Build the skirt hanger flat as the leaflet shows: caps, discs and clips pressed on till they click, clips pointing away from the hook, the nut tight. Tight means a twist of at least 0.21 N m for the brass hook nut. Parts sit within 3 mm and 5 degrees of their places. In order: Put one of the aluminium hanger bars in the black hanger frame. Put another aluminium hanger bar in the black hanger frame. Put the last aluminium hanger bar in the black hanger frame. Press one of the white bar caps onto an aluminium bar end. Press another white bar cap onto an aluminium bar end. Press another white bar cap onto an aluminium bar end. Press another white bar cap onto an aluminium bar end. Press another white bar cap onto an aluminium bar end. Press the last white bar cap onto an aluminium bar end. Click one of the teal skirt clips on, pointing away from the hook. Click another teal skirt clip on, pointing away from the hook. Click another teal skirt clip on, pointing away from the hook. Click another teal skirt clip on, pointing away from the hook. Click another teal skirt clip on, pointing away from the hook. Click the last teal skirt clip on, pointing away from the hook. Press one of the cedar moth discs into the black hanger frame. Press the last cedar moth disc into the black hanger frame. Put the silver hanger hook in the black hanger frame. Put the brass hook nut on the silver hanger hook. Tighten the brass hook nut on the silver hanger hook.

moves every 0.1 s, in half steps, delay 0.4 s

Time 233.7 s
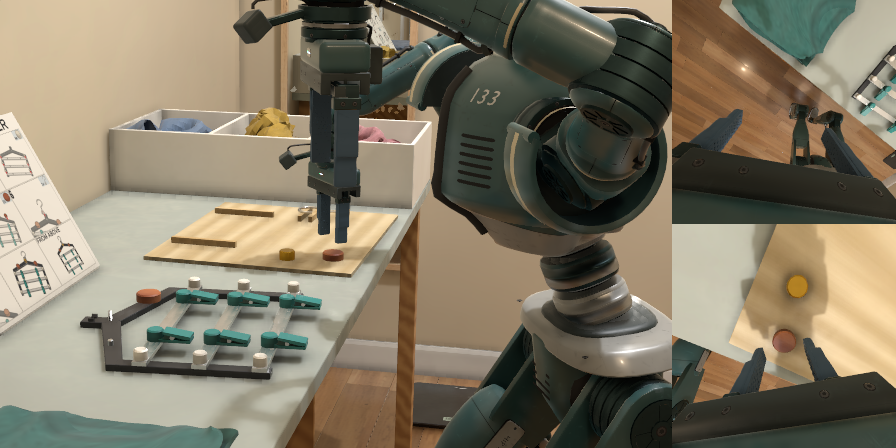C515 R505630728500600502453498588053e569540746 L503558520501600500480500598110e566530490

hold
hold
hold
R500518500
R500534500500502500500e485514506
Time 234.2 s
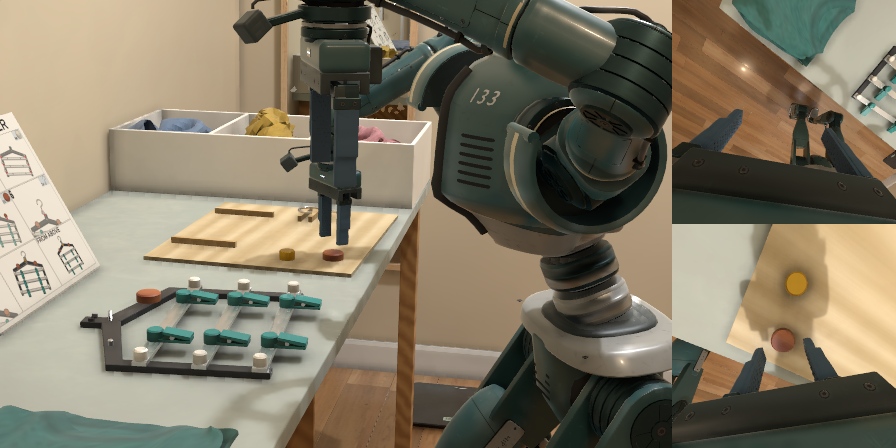C515 R506631729500600502453498588053e569540746 L503558520501600500480500598110e566530490

R502540499e483516506
R499530498
R499516498
R500506500
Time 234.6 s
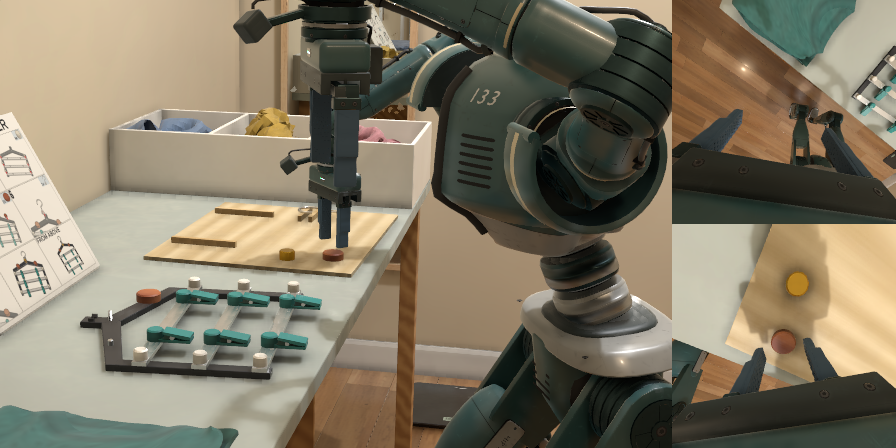C515 R506633729500600502453498588053e568541746 L503558519501600500480500598110e566530490

hold
R500500500500500500474
hold
hold
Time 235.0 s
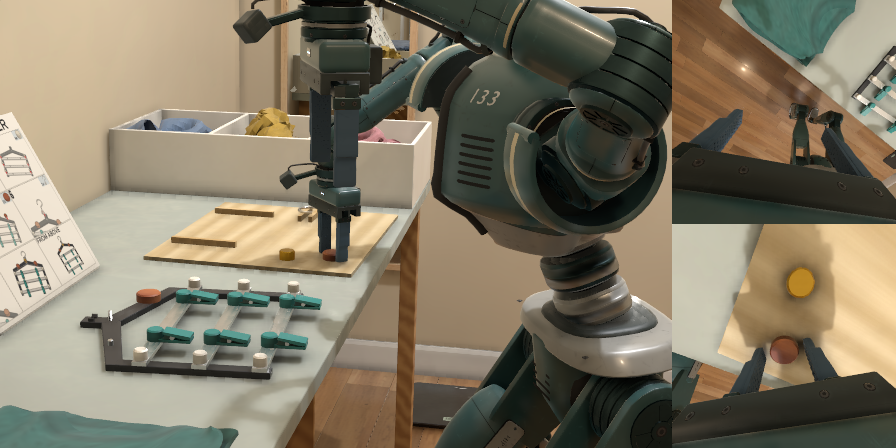C515 R506639729500600502454498589053e565543747 L503558520501600500480500598110e566530490

hold
hold
hold
R500498500
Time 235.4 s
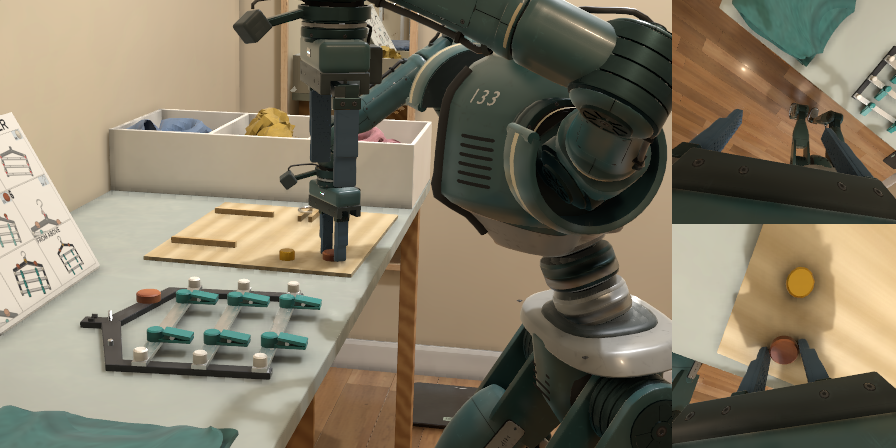C515 R506639729500600502454498589037e565543747 L503558520501600500480500598110e566530490

R500488500
R500476500
R499460496
R494452489
R481462473
R467478453
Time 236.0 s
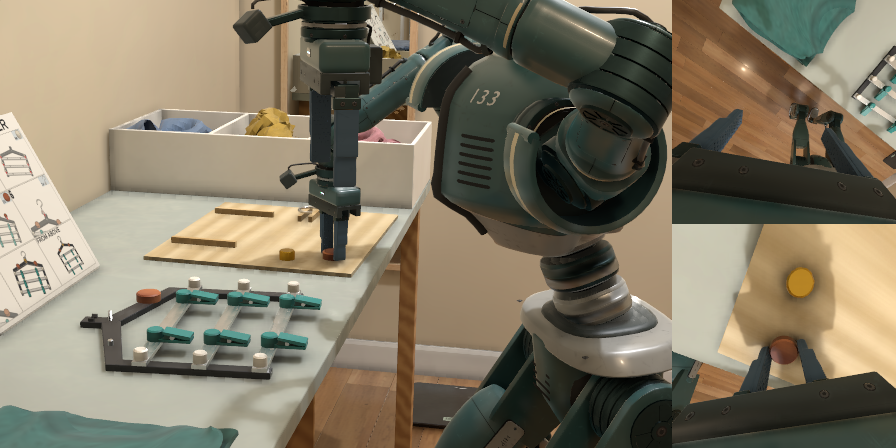C515 R506638729500600502454498589037e565543747 L503558520501600500480500598110e566530490

R452492430
R443498417
R437500406
R434498403
